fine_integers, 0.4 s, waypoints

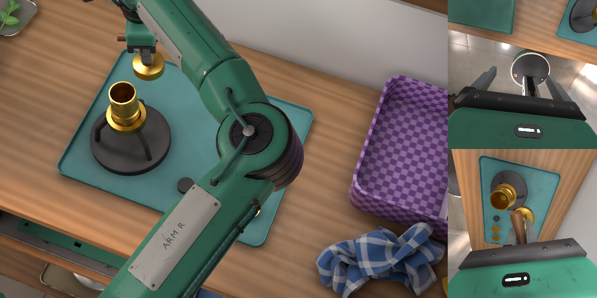R 681 -114 1002, 1 0 -100, 95 31 1, 14. L 408 201 1100, -1 -1 -100, 0 -100 1, 110. Camera -34 -479 2095, 46 14 -88, 32 -95 2
68071,-11412,100208,18361,25385,72,1433,40809,20092,109974,31313,0,-100,11000

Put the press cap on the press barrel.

62298,-8728,100509,18293,25518,-72,845,40835,20036,109976,31426,6,-21,11000
